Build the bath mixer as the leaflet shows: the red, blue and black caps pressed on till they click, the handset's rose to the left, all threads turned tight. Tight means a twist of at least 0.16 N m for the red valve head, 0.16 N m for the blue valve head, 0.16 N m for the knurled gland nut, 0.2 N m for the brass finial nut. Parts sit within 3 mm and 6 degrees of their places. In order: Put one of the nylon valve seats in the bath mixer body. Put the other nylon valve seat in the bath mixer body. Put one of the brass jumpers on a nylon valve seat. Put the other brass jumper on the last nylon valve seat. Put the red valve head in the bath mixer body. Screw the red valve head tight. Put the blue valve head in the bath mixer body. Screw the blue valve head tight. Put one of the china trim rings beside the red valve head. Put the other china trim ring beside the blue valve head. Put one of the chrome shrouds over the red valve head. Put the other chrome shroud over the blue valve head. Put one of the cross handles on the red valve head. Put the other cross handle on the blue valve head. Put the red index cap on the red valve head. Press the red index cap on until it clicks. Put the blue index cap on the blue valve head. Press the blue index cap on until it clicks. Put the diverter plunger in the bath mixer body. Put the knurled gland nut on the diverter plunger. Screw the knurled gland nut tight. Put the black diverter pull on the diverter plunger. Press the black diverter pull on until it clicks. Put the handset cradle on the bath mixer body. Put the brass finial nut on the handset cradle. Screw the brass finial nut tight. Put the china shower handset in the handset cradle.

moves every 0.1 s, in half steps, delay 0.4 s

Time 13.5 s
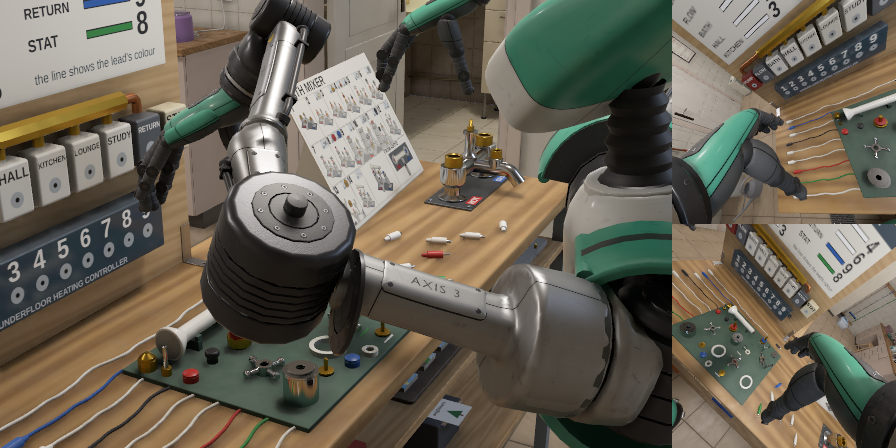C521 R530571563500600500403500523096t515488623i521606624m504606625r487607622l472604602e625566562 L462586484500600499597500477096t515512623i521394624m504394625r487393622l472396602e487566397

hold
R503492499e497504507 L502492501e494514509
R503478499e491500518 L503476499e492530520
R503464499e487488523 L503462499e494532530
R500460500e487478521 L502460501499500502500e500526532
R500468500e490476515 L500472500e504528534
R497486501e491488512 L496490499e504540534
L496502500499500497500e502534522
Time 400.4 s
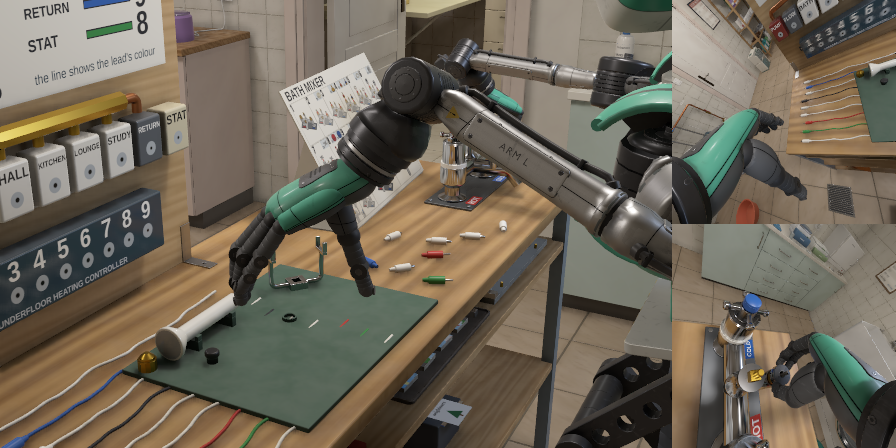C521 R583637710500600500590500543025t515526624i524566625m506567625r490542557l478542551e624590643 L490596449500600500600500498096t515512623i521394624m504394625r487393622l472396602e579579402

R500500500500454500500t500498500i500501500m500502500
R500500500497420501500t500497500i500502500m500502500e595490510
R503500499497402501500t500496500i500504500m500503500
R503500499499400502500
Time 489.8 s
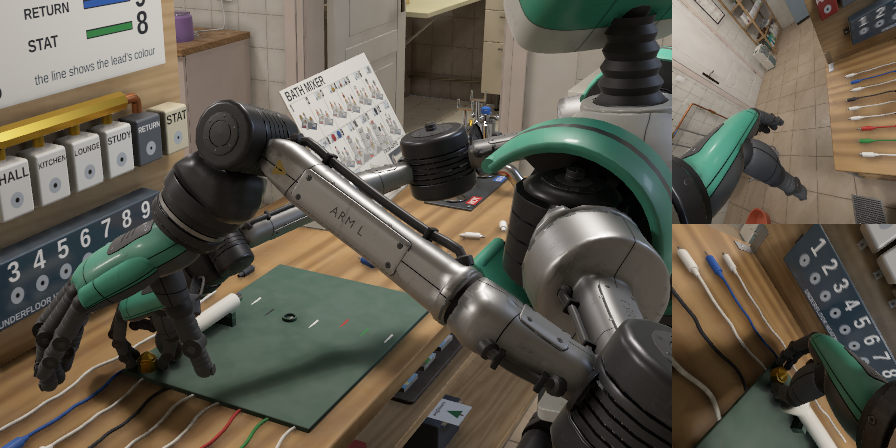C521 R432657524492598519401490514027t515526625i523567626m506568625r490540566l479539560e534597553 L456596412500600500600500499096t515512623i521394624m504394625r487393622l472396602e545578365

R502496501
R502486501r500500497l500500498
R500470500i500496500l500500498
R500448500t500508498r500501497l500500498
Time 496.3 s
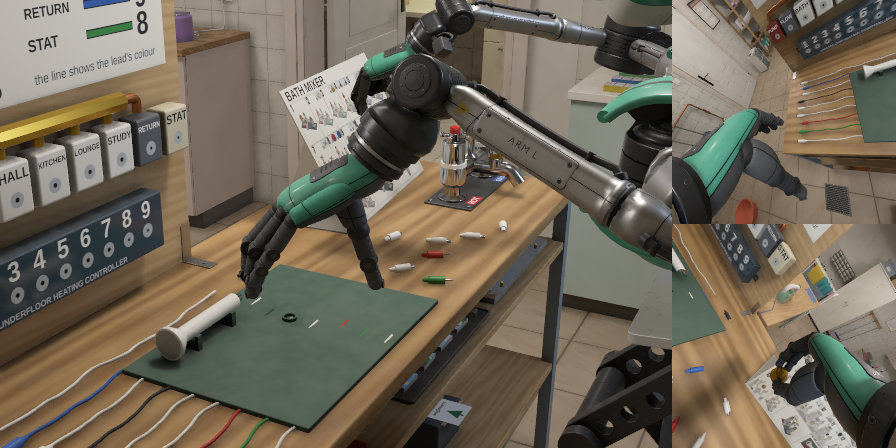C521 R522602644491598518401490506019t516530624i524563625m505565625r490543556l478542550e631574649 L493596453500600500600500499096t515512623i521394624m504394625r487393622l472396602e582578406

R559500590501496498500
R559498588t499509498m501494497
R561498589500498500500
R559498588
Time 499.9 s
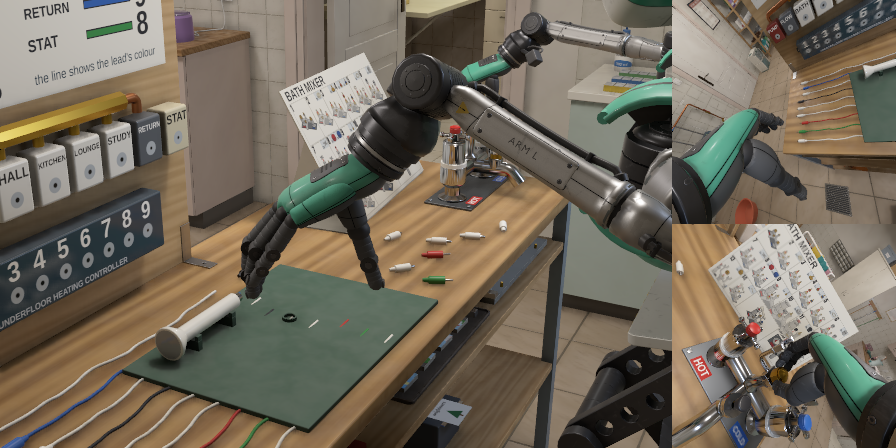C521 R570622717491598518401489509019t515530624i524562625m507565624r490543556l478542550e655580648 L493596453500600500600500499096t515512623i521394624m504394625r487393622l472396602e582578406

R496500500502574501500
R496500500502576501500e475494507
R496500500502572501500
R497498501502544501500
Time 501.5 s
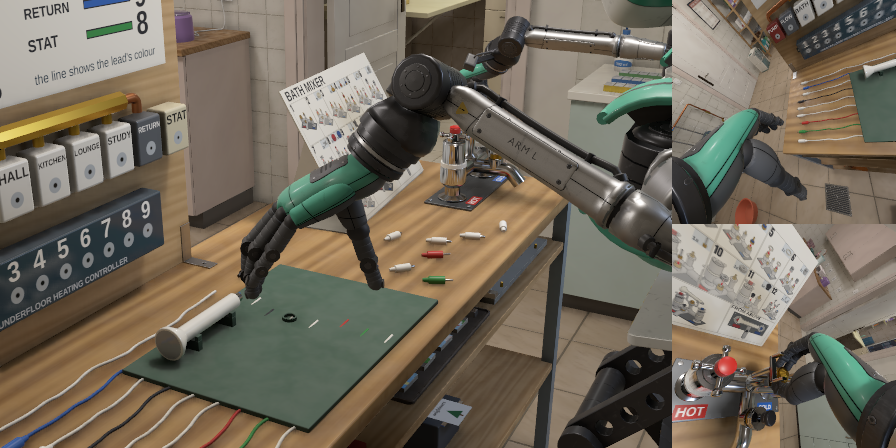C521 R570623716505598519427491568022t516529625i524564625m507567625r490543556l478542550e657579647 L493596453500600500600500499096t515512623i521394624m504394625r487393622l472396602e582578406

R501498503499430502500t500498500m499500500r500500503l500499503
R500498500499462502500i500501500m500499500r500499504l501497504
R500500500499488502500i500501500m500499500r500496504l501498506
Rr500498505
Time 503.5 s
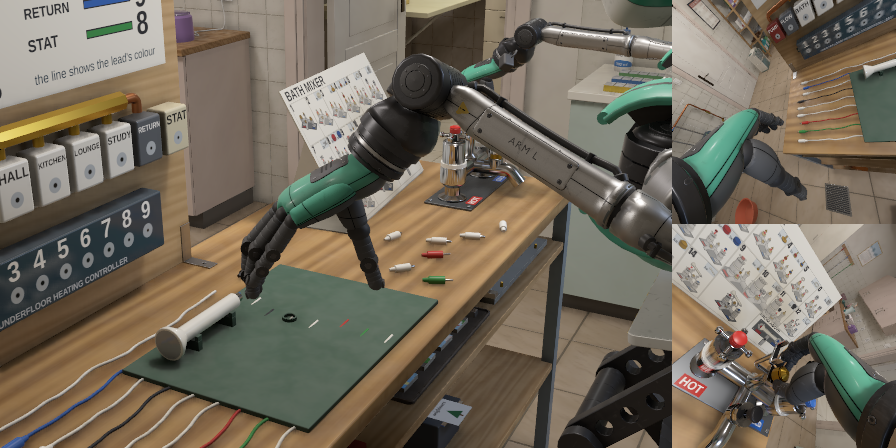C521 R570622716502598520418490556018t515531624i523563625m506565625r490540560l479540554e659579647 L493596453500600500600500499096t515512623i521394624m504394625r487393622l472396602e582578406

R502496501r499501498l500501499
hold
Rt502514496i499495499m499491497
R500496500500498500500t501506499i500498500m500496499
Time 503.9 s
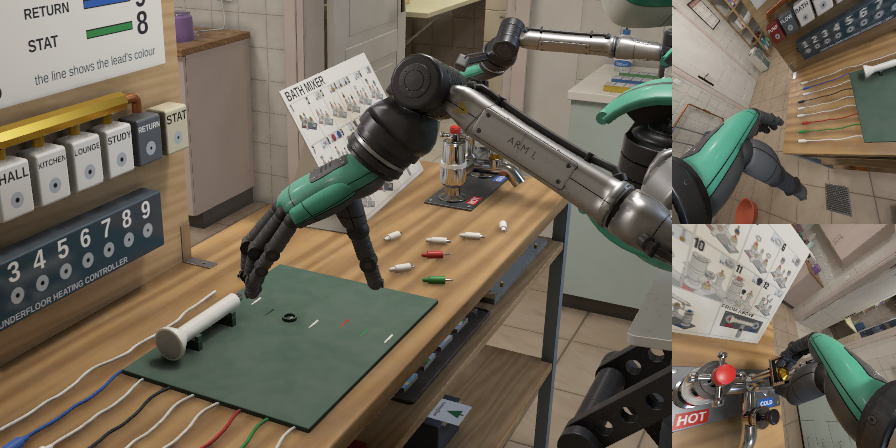C521 R570622717510598518451490586018t515531624i524562624m507565625r490541557l479541552e653579648 L492596454500600500600500499096t515512623i521394624m504394625r487393622l472396602e582578406

R501498498500494500500t499500500i500500499m500501500r501500501
R503498499498468499500t499499500i500501500
R505500498498432499500t499499500i500502500m500502500
R507502499498416499500t500498500i500502500m500502500
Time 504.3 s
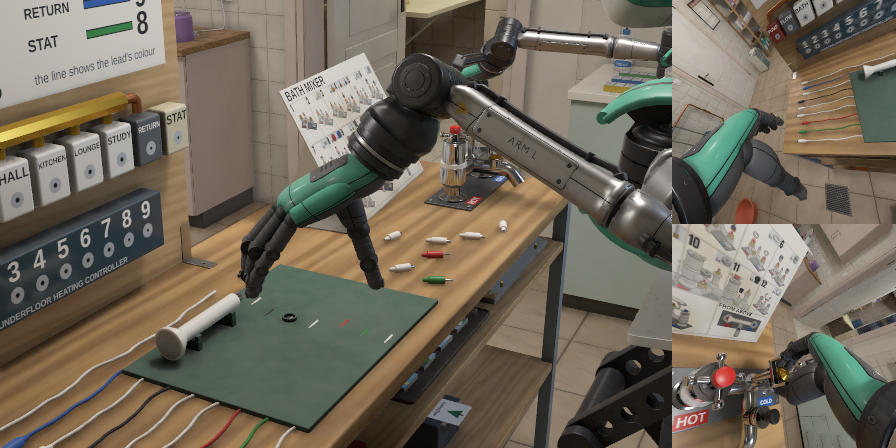C521 R570622717510598518450490586019t515530624i524563625m507565626r490542556l478541551e653579648 L493596454500600500600500499096t515512623i521394624m504394625r487393622l472396602e582578406

R506502500497416501500i500502500m500502500
R506502502497418501500m500501499
R505500504499420502500
R501498503499426502500t500499500r500499501l500499501
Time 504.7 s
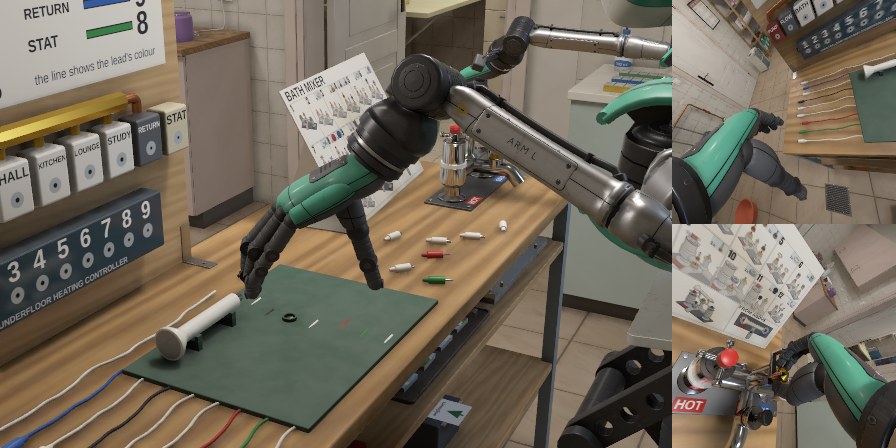C521 R570622716504598520420491560024t515528624i524566625m507568626r491542557l478541551e658579647 L493596453500600500600500499096t515512623i521394624m504394625r487393622l472396602e582578406

R498498499499454502500r499499502
R499500497499484502500t500498500r499499504l500500503
R501500498i500501500r500500504l500500503
Rr500500502
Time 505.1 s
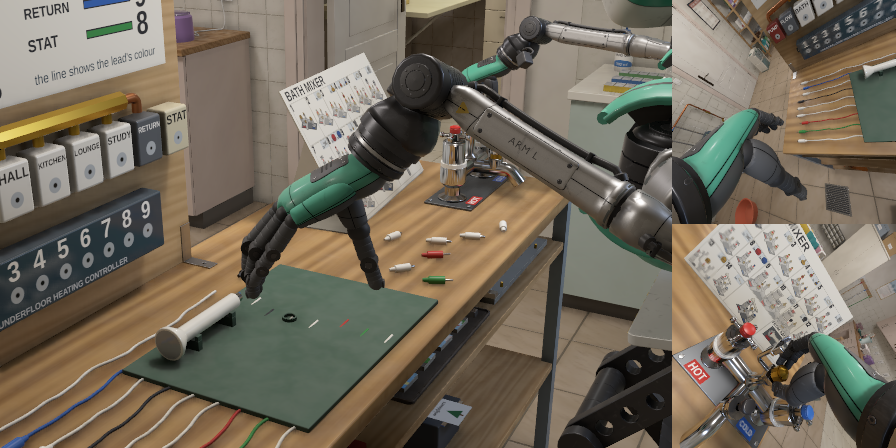C521 R571622717492598518401491506026t515527624i524567625m507569625r491541557l478541552e654580648 L493596453500600500600500499096t515512623i521394624m504394625r487393622l472396602e582578406

Rt500504500i500498500m500497500r500500505l501499505
Rt500505500i500497500m500496500l501499505
Rt500505500i500496500m500496500
Rt501500500i500496501m500496501
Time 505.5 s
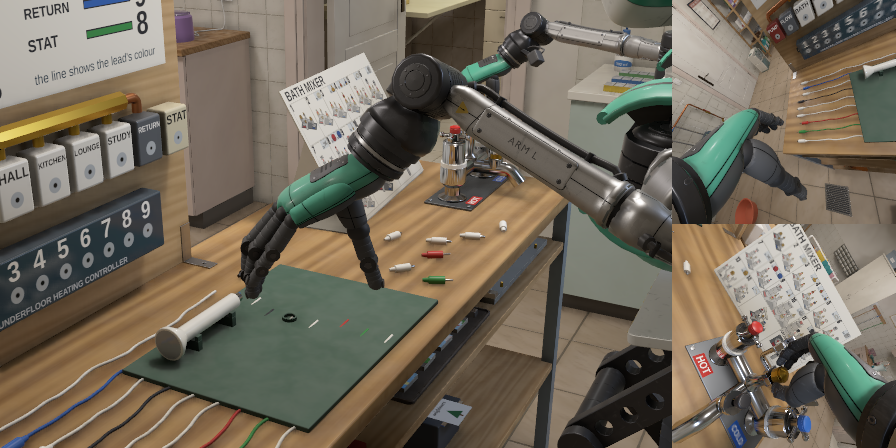C521 R570622717490598517400490499028t515525624i524567625m507569625r490541561l478540555e652580648 L493596453500600500600500499096t515512623i521394624m504394625r487393622l472396602e582578406

R500500500499502502500t501504499i499500500m499499500
R500500500499504502500t501511497i499498499m499497498r500500498l500500498
R500500500500514500500t501518495i499495498m499494497r500500497
R498500499501540498500t501518495i499493498m500493497r500500497l501500497
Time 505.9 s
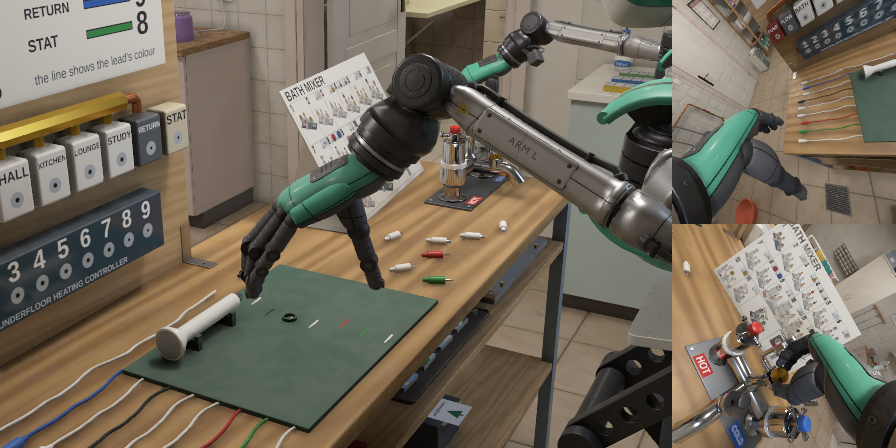C521 R570622717490598517400490499022t515528625i524564626m507566626r490540566l479539560e652580648 L493596453500600500600500499096t515512623i521394624m504394625r487393622l472396602e582578406

R496500499500566500500t502517495i499492498m500492497r500500497
R496498499500578500500r500500497l501501498
R494498498502580501500r500500497l500500498
R494498500502582501500r500500497l500500498
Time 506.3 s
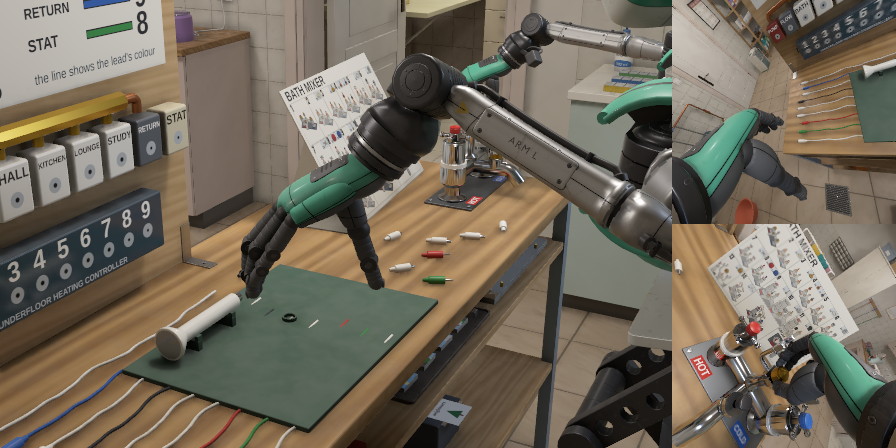C521 R570622717493598518401490514019t514530624i524564625m506565625r490540563l479539557e656580648 L493596454500600500600500499096t515512623i521394624m504394625r487393622l472396602e582578406

R496498500502588501500e466492510
R496496500502572501500r500501497l500501498
R497496501502536501500
hold
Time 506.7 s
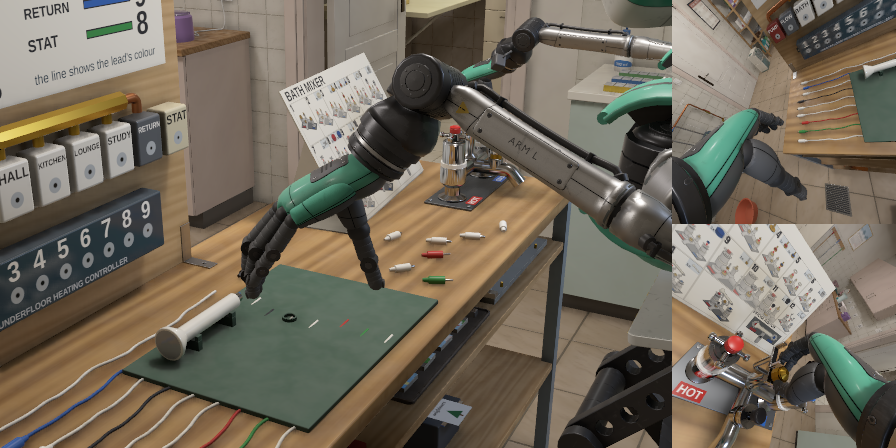C521 R570622716504598519425490566019t514530624i524563625m506565625r490540560l479539555e658579647 L493596453500600500600500499096t515512623i521394624m504394625r487393622l472396602e582578406

R502496501r499501499l500501498
hold
Rt501508498i499497499m500496499l500500499
R502498501501496498500t499500500i499500500m500499500r501499501l500499501
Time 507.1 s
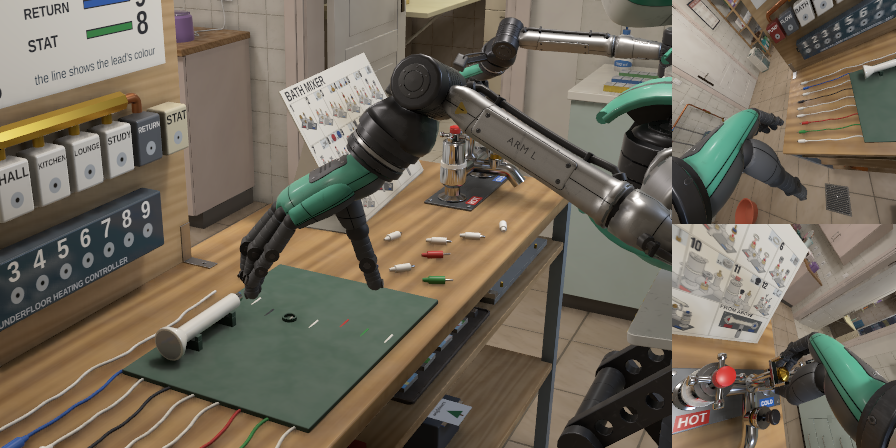C521 R569622716509598517450489586018t514531624i524563625m506565625r490541557l479540553e653578648 L492596453500600500600500499096t515512623i521394624m504394625r487393622l472396602e582578406

R502498501500474500500t500499500i500501500m500501500
R504500500498440499500t500499500i500502500m500502500
R507502499498420499500t500499500i500502500m500503500
R506502500500416500500t499498500i500502500m500503500
R506502502499420502500i500502500
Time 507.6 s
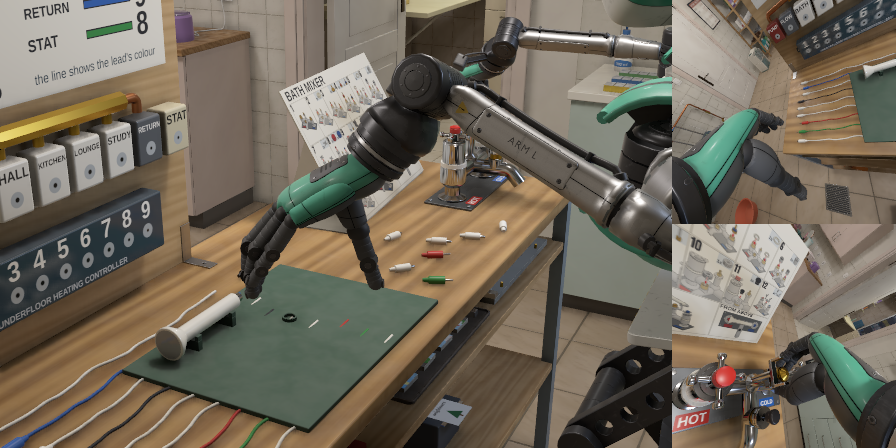C521 R569622716509598518447490584020t514529624i523563625m506566626r490541557l478540552e655578648 L493596453500600500600500499096t515512623i521394624m504394625r487393622l472396602e582578406

R506500502499420502500i500501500m500500499
R502500501499422502500t500499500i500501500m500499500r500500502l501500502
R500498500499444502500i500501500m500499500l501499504
R498500499t501499500r499500504l500499502
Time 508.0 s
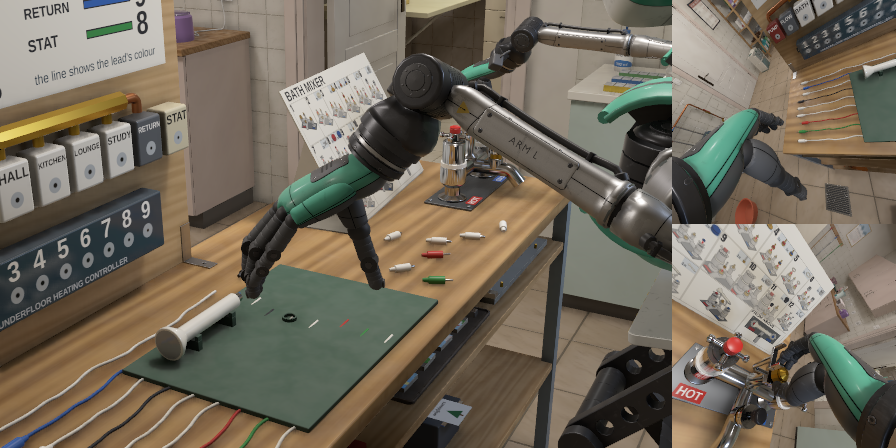C521 R570622717498598520408491537026t514527624i523567625m506570626r491541558l478540552e659579647 L493596453500600500600500499096t515512623i521394624m504394625r487393622l472396602e582578406

Rl500500502
Rl500500502
Rt500502500i500498500m500498500r500500505l501500504
Rt500506500i500495500m500495500
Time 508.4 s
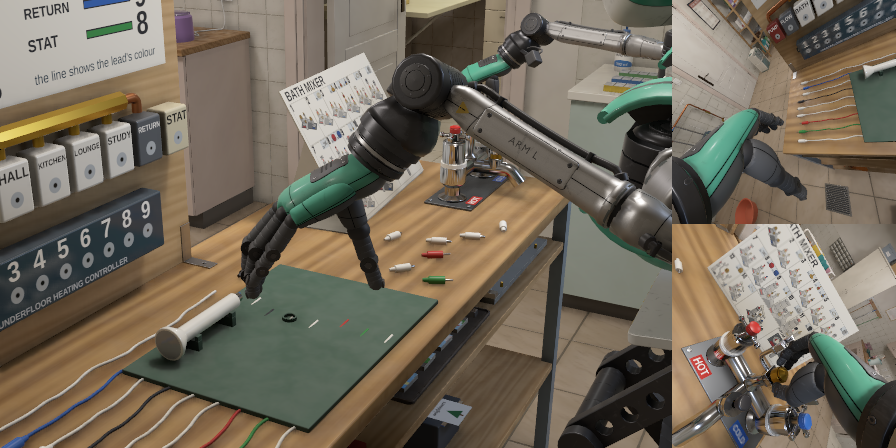C521 R570622717490598517401490498027t515526624i523568625m506569625r491541560l479539555e652580648 L493596454500600500600500499096t515512623i521394624m504394625r487393622l472396602e582578406

Rm500495500l500500502
Rt500501500i500495500m500495500
R500498500500502500500t500506498i500498499m500498499r500500499
R502500501500504500500t501513496i499496498m500496497r500500497l500500498
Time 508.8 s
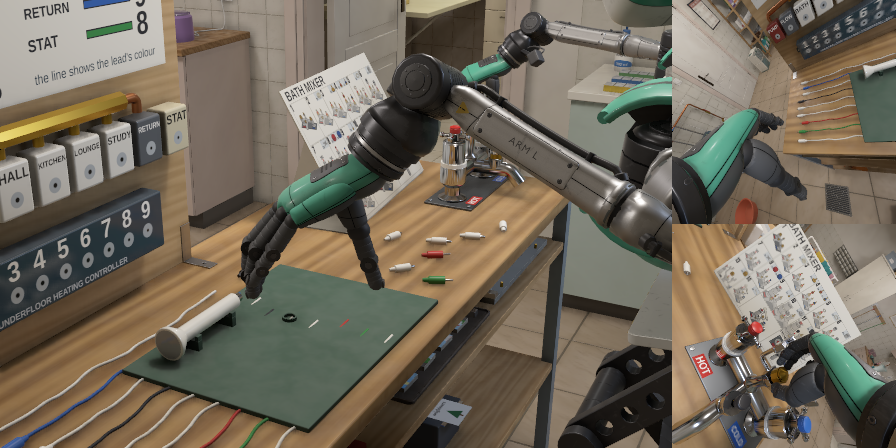C521 R570622717490598517401490499024t515527625i523566625m506566625r490540565l479539559e652580648 L493596453500600500600500499096t515512623i521394624m504394625r487393622l472396602e582578406

R502500501500508500500t502519494i499494497m500494496l501500497
R501500498500532500500t502517495i499493498m500493497r500500497
R499498497500560500500i499492498r500500497l501501497
R497498497500576500500r500500497
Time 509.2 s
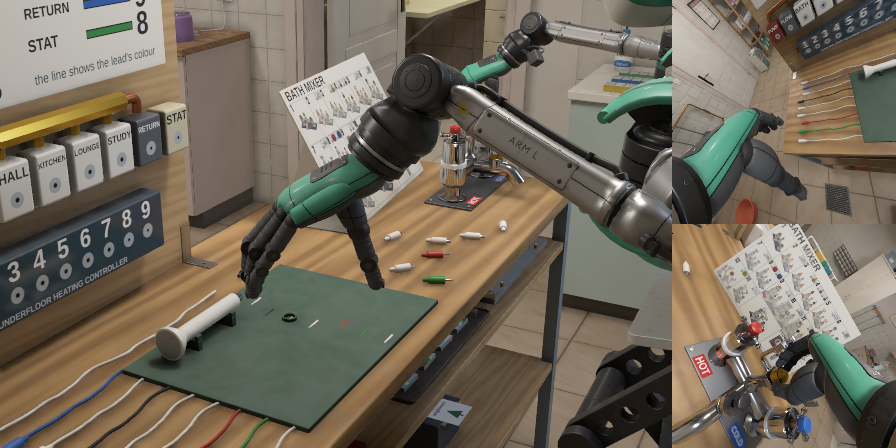C521 R570622717490598517401490500021t515528625i524564625m506564625r490540566l478539559e653580648 L493596453500600500600500499096t515512623i521394624m504394625r487393622l472396602e582578406

R497498497500580500500r500500497l500500498
R494498498502580501500m500492497r500500497l500500498
R494498498502586501500
R496496500502580501500r500501498l500501498
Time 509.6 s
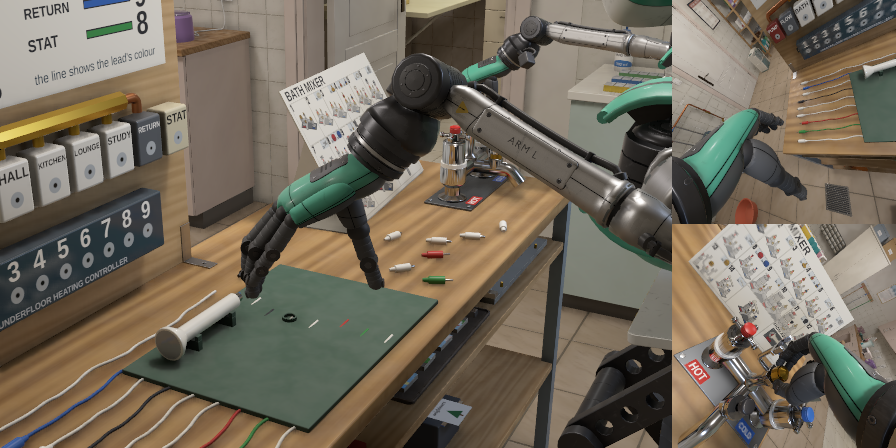C521 R570622717497598519408490537019t515531624i524564625m506565625r490540561l479540555e659579647 L493596453500600500600500499096t515512623i521394624m504394625r487393622l472396602e582578406

R496494500503548499500e472494506
R498494499
Rm499492497r499501499l500501499
hold
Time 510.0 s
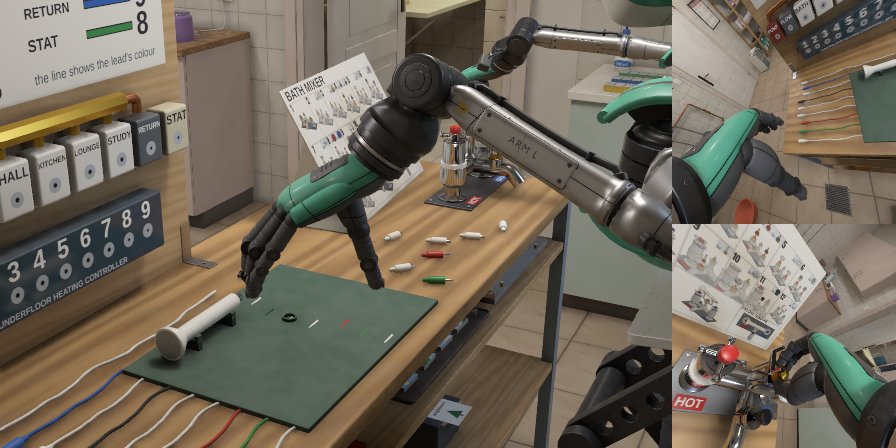C521 R570623717508598517445490583019t515531624i524564625m507565625r490541558l479540553e655579648 L493596454500600500600500499096t515512623i521394624m504394625r487393622l472396602e582578406

Rt502510497i499494498m500495498r500501499
R501496498500496500500t500502500i500499500m500499500r501500500l500499500
R501496498500484500500t500499500i500501500m501501500r501499501l500499501
R503498497498450499500t500499500i500502500m500502500r500499501
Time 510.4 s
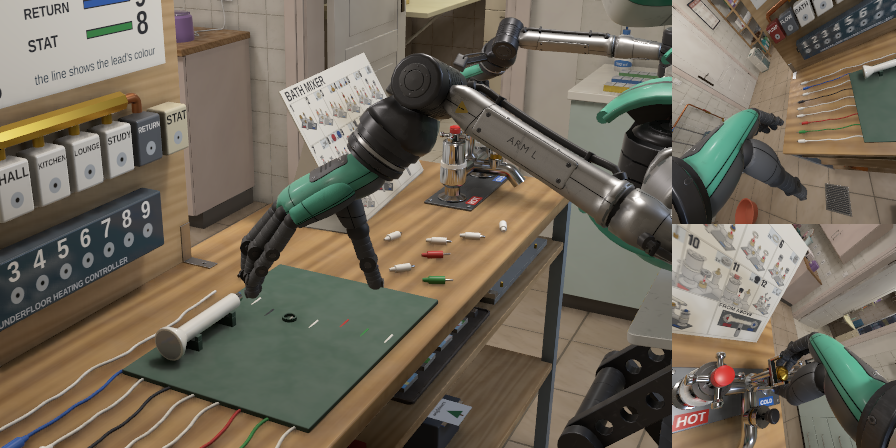C521 R570622717510598517450490586019t515530624i524564625m506564625r490542557l478542551e653578648 L493596454500600500600500499096t515512623i521394624m504394625r487393622l472396602e582578406

R505502498498422499500t500499500i500502500m500502500
R506502500499416502500t500498500i500502500m500502500
R506502502499420502500m500501499
R506500502500422500500t500498500r500500501l501500501
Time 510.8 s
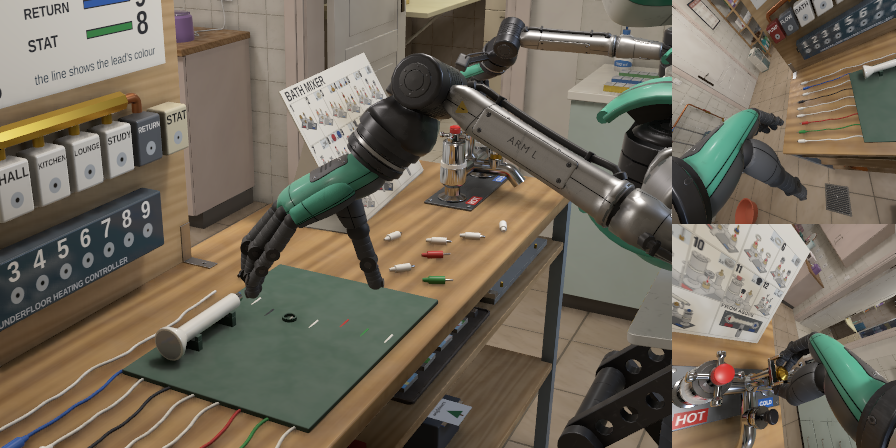C521 R570622717508598518442490581022t515528624i524565625m507566625r491541557l478541552e656578648 L493596454500600500600500499096t515512623i521394624m504394625r487393622l472396602e582578406

R504500501500420500500i500501500r500498503l500500503
R502500501499436502500t500499500m500500501r500499506l500499503
R500500500499468504500t500499500
Rl500500502
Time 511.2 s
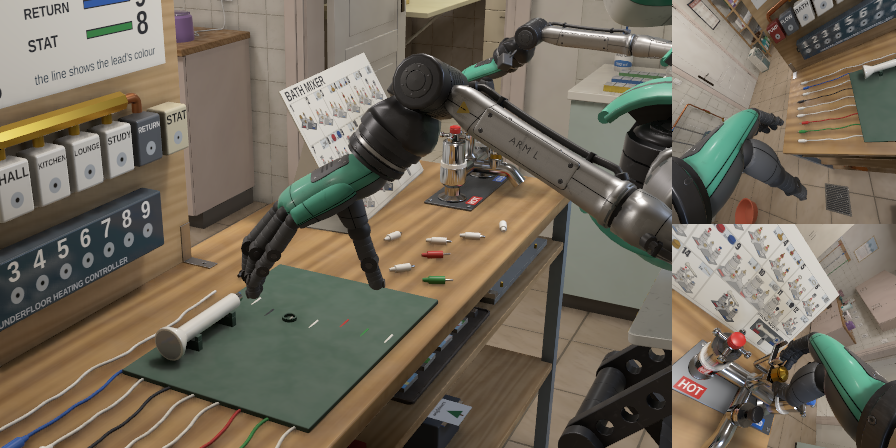C521 R570622717497598520406490534026t515527624i524567625m507568625r490541558l478541552e658579647 L493596453500600500600500499096t515512623i521394624m504394625r487393622l472396602e582578406

Rr500500502
Rr500500502l501500502
Rt500505500i500495500m500494500l501499503
R500502500499502497500
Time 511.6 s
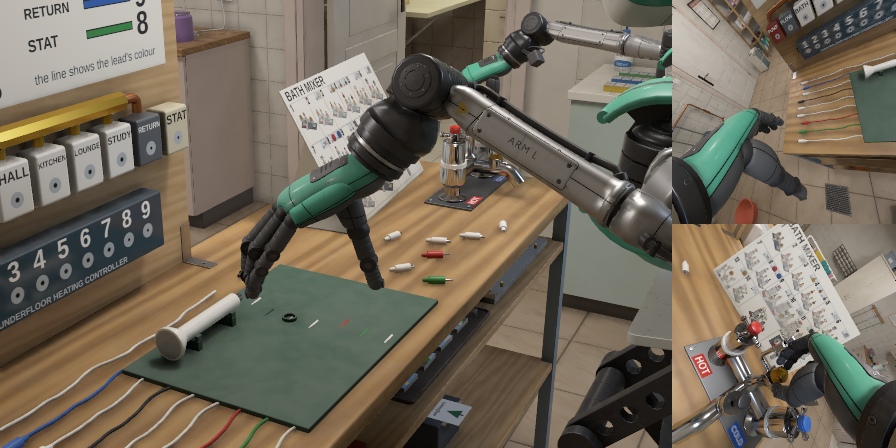C521 R570622717489598517401489498028t515526624i524568625m507569626r490540564l478540556e653580648 L493596454500600500600500499096t515512623i521394624m504394625r487393622l472396602e582578406

Rt500505500i500495500m500497500
R500500500501502498500t501502500i499499500m500497499
R500500500500504500500t501509498i499497499m500494498r500501499l500500499
R500500500500506500500t502512496i499496498m499493496r500500497l501500497
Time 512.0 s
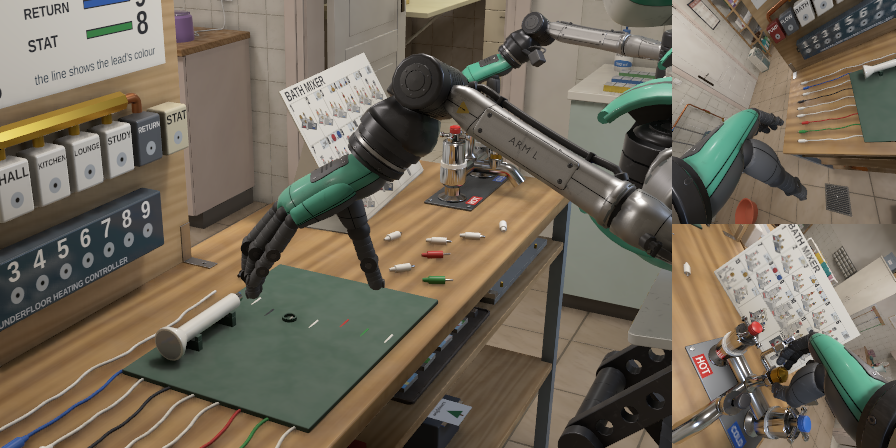C521 R570622717489598517401489499022t515529624i524565625m507566626r490540566l479539559e652580648 L493596453500600500600500499096t515512623i521394624m504394625r487393622l472396602e582578406

R500502500501522498500m499493497
R498500499501552498500t501512497i499494499m499491497r500500497l501501497
R499500497503572499500r500500497
R497500497502578501500l500500498
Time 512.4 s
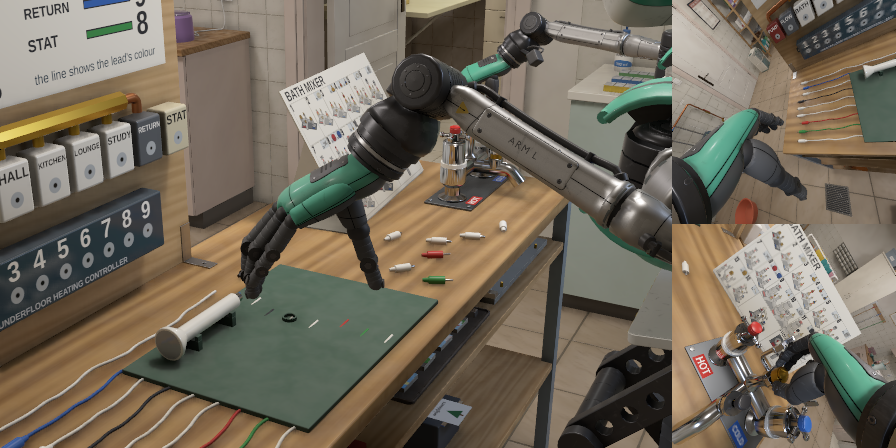C521 R570622717490598517401490501020t515530624i524563625m507565626r490540565l479539559e653580648 L493596453500600500600500499096t515512623i521394624m504394625r487393622l472396602e582578406

R496500499502580501500t501514496i499493498m500490497r500500497l500500498
R496500500502586501500t502515495i499492497m500489496l500500498
R496498500502586501500t502516495r499501497l500501498e461492510
R497496501502558501500l500501498
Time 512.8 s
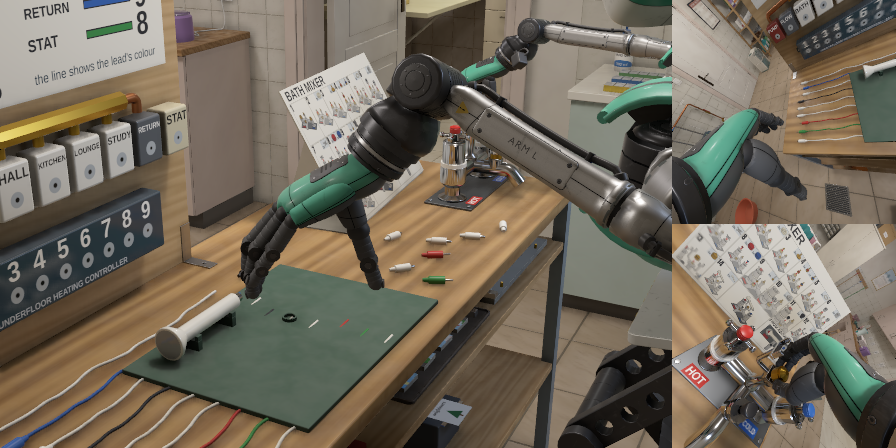C521 R570622717499598520409491539018t514531624i524563625m506565626r491540561l479540555e659579647 L493596453500600500600500499096t515512623i521394624m504394625r487393622l472396602e582578406

R500496500503524499500t503516495
Rr500501499l500501499
Rt502511497i498495499m501492497
Rt501509498i499496499m500494498
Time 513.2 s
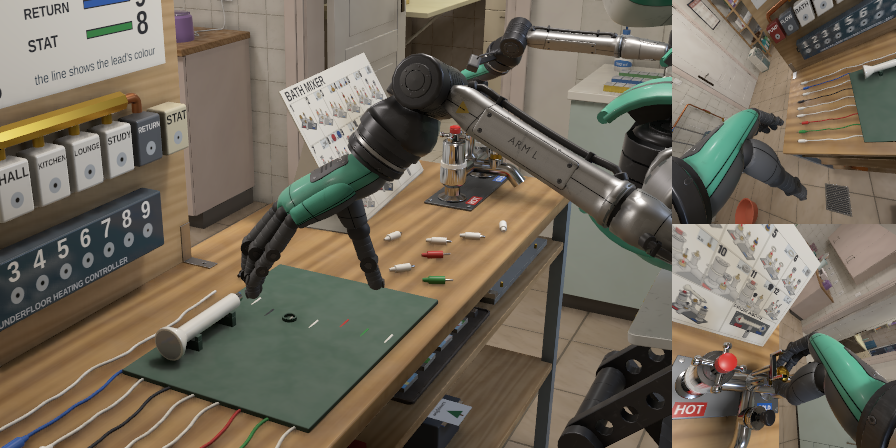C521 R570623717509598517446490584018t514531624i524562625m506565626r490540558l479541552e653578648 L493596453500600500600500499096t515512623i521394624m504394625r487393622l472396602e582578406

R501498498500498500500t500503499i500498499m500497499
R501498498500490500500t499500500i500500499m499500500r500499500l500499500
R503500499498460499500t500499500i500501500m500501500
R505500498496428499500t500499500i500502500m500502500
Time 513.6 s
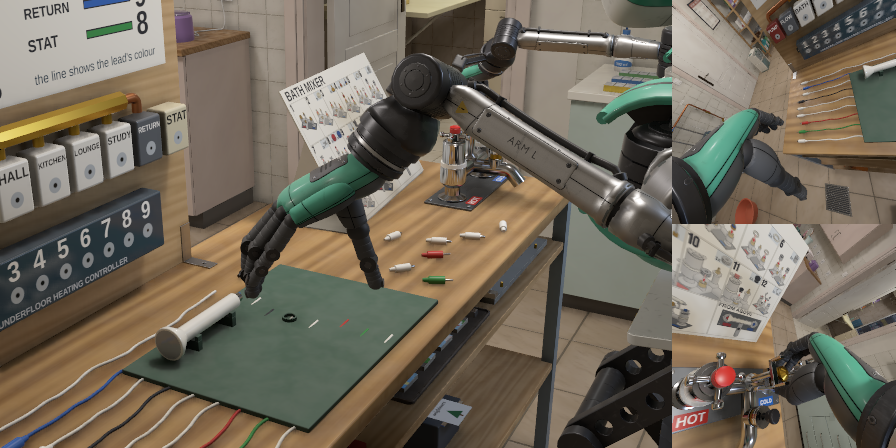C521 R570623717511598518451490586018t514530624i524563625m506565626r490541557l478542551e653578648 L493596454500600500600500499096t515512623i521394624m504394625r487393622l472396602e582578406

R507500499497416501500t500498499i500503500m500502499
R506500500499416502500t500497500i500503500m500503499
R505500504499418502500
R503500503497420501500
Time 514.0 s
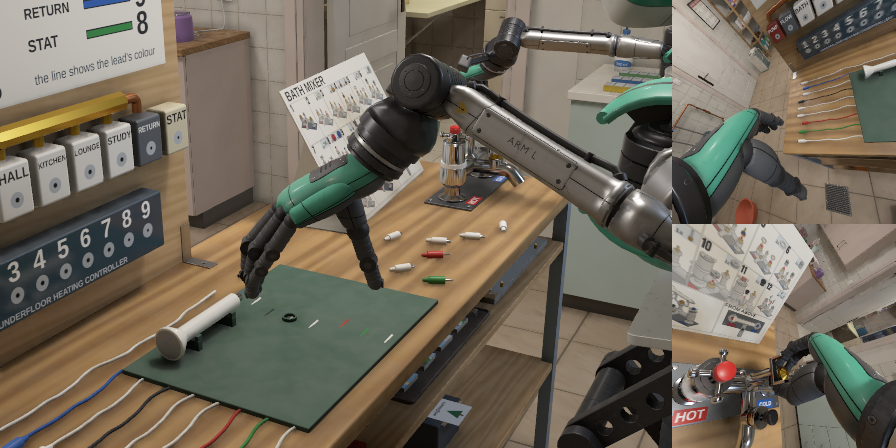C521 R570623716508598519434491575021t514529624i525564625m505567627r490540557l478541551e657578648 L493596453500600500600500499096t515512623i521394624m504394625r487393622l472396602e582578406

R501498503497432501500t500499500r500500502l501500501
R500498500499462502500i499501500m500499500r500501504l501498503
R500500500499488502500t501499500m501499500r500500504l501499505
hold
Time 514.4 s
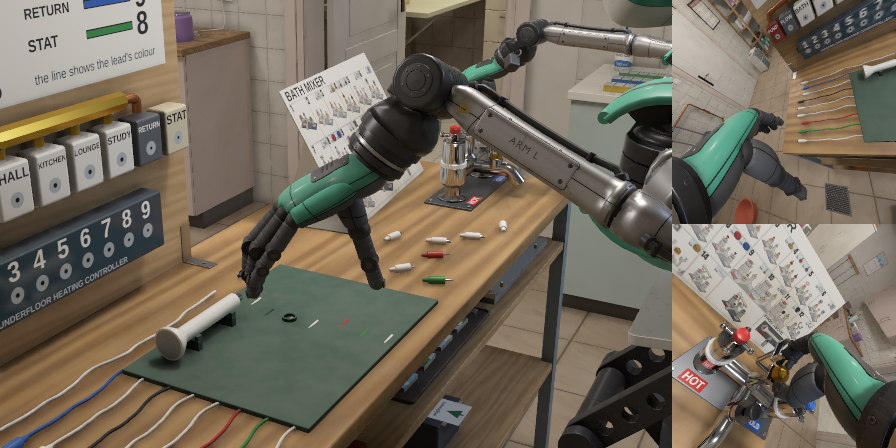C521 R571623717495598519402491516027t514526624i525567625m505570626r490540557l478541551e656579648 L493596453500600500600500499096t515512623i521394624m504394625r487393622l472396602e582578406

R501500498500500500500r500500502l500500502
Rr500500502l500500502
R500500500r500500502
Rt500504500i500497500m500495499r500500504l500500503
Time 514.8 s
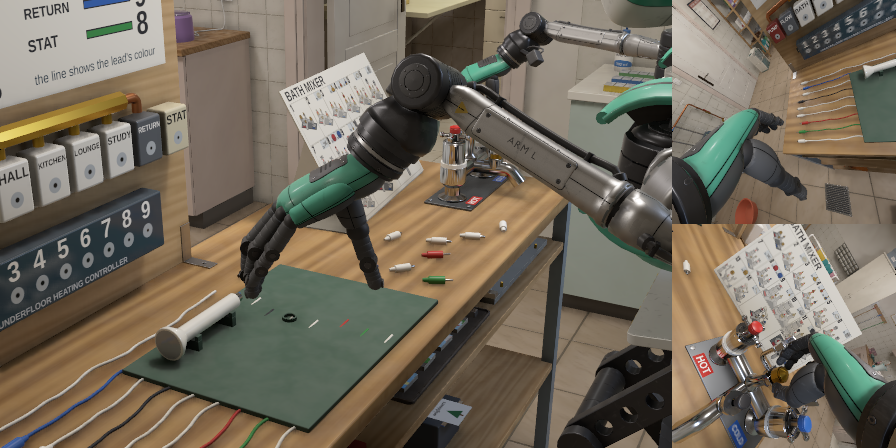C521 R570622717490598517400490499028t515526624i524568625m506569626r490541561l479539555e652579649 L493596453500600500600500499096t515512623i521394624m504394625r487393622l472396602e582578406

Ri500496500m500494499
R500498500t500504500m500495500
Rt500504500i500496500m500501500
R499498502501502503500t500502499i500501500m500499499
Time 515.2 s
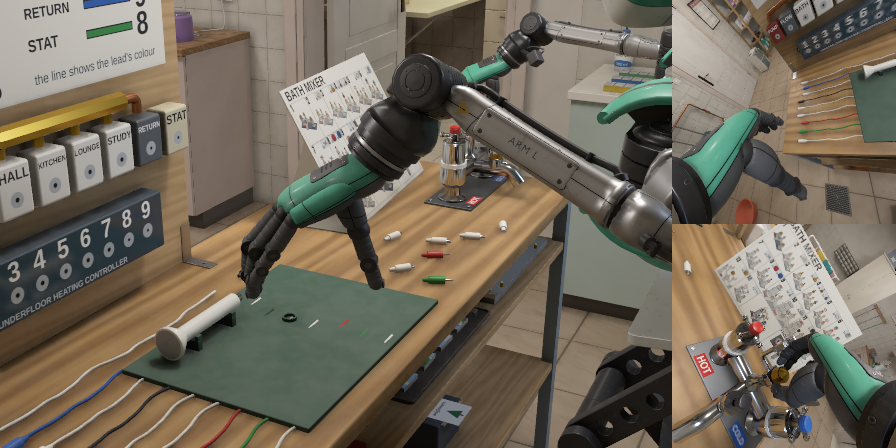C521 R570623717490598517400490499028t515525624i524568625m506569626r490540563l479539558e652579649 L493596453500600500600500499096t515512623i521394624m504394625r487393622l472396602e582578406

R499500502501506503500t501508498i499498499m500495498r500500498l501500498
R498500499500518500500t501512497i499496499m500494498r500500497
R498500499501546498500t500509497i500497499l501500497
R498500499501570498500t500511497i500497499r500500497
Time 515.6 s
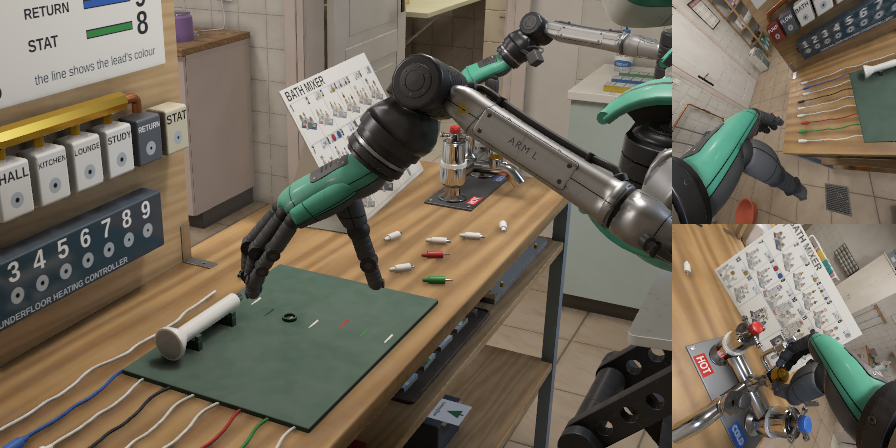C521 R570622717490598518401489500021t516528624i524564625m507565625r490540566l478539560e652579649 L493596453500600500600500499096t515512623i521394624m504394625r487393622l472396602e582578406

R496498499502578501500m499494498r500500497l500500498
R494498498501580503500t501513497i499495499m499493498r500500497l500500498
R494498498501584503500t502515495m499492497r500500497l500500498
R496496500502588501500i499495499l500501498
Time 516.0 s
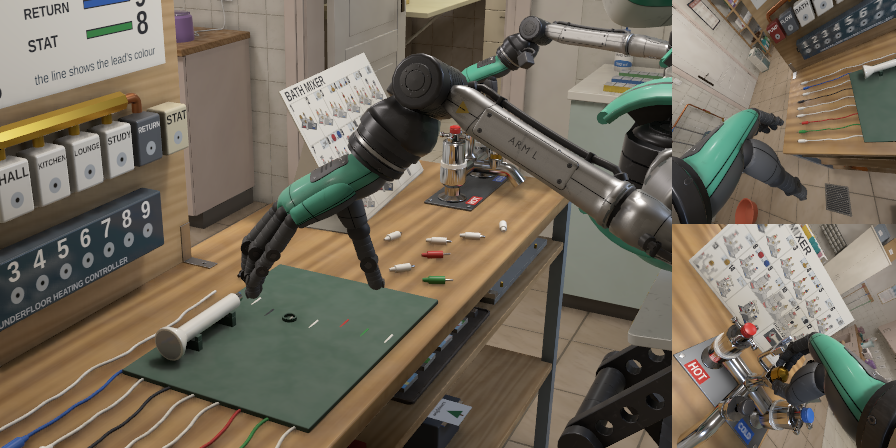C521 R570623717497598520405491530019t515530624i524564625m507565625r490540563l479539557e658579647 L493596453500600500600500499096t515512623i521394624m504394625r487393622l472396602e582578406

R496496500502564501500t502516495i499493498m500490496r500501497l500501498e461492510
R497496501502530501500t501515496m500490497l500501498
hold
Rr499501499l500501498
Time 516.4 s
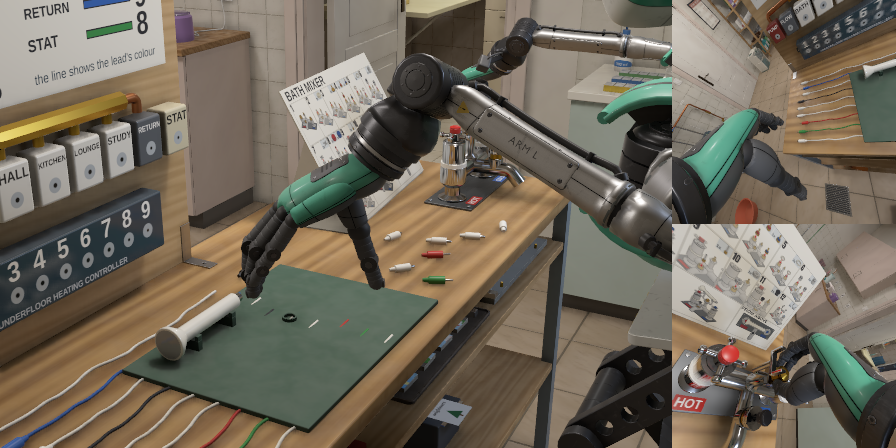C521 R570623717508598518445489583018t515531624i523563625m506565625r491540559l479540554e656579648 L493596454500600500600500499096t515512623i521394624m504394625r487393622l472396602e582578406

Rt501515496i499495499m500492497
R500496500501498498500t501507498i500498499m500496498l501500500
R500498500499494497500t500499500i500501500m499500500r501499501l500499501
R501498498498468499500t500499500m500501500
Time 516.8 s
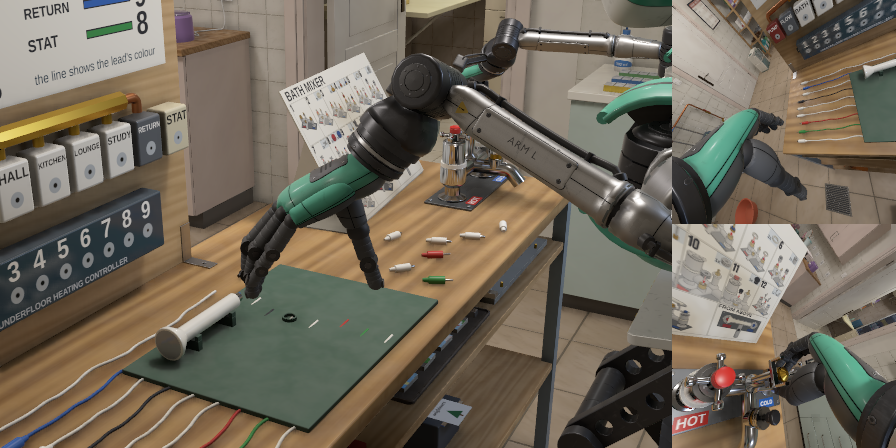C521 R570623717509598518451489586018t515530624i523562625m506564626r490542557l478541551e653578648 L493596454500600500600500499096t515512623i521394624m504394625r487393622l472396602e582578406

R503500497498432499500t500499500i500502500m500502500
R507502499498416499500t500499500i500503500m500503500
R508502501499418502500t499498500i500503500m500503500
R506502502499422502500t499498500
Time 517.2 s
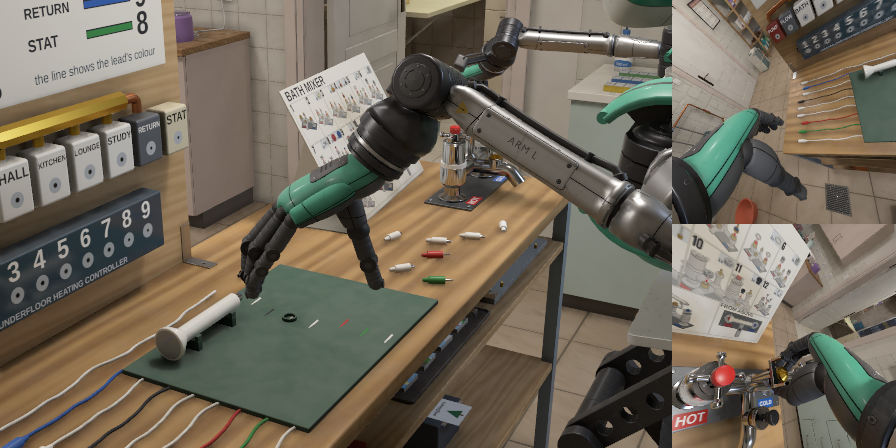C521 R569622717509598518442490581021t515528624i524563625m506565626r491541557l478541552e655578648 L492596453500600500600500499096t515512623i521394624m504394625r487393622l472396602e582578406

R505500504497422501500r500500501l501500501
R503500503497424501500t500499500r499500504l500500503
R500500500499450502500i500501501r499499504l500499503
Rr500498503
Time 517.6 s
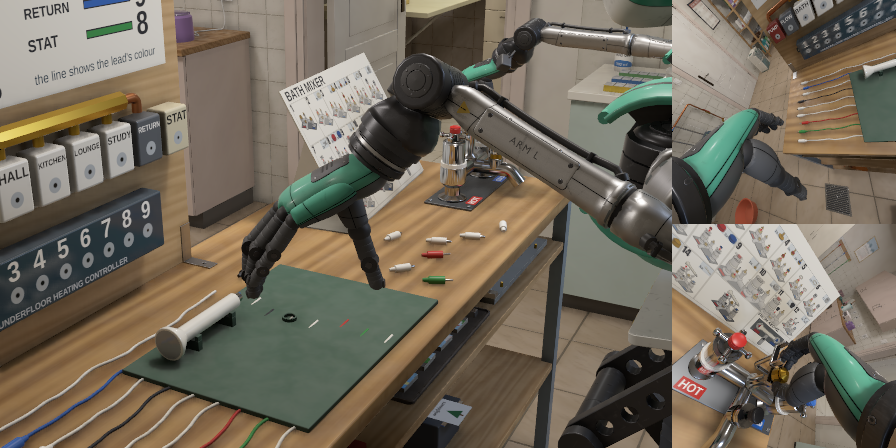C521 R570623717497598520406490534026t515526624i524566625m506569626r491541558l478541552e658578647 L493596453500600500600500499096t515512623i521394624m504394625r487393622l472396602e582578406

Ri500501500r500499503l501498503
hold
Rt500503500i500496500m500496499r500501504l501500504
Rt500505500m500494499
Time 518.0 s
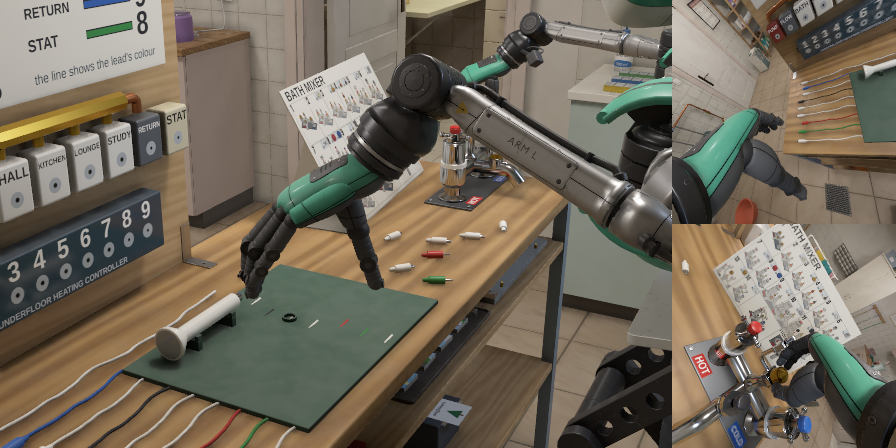C521 R570622717490598517401490498028t515525624i524568626m506569626r490539562l478539555e652579649 L493596454500600500600500499096t515512623i521394624m504394625r487393622l472396602e582578406

R500498500500502500500t500505500i500495500m500494500
R500498500t500501500i500499500m500500499
R500500500500502500500t501508498i499497499m500498499r500500499l500500499
R500500500500504500500t502514496i499494498m500495497r500500497l500500497
